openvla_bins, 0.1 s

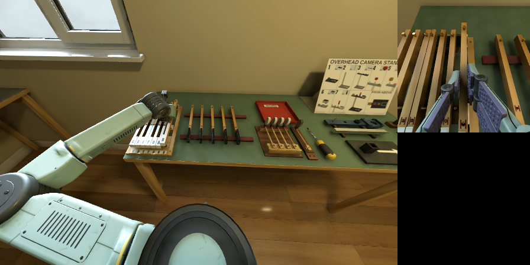R -143 -98 698, 3 -3 100, 100 3 -3, 12. Camera 517, 0 -69 -73

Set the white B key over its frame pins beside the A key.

128 129 129 128 128 128 15
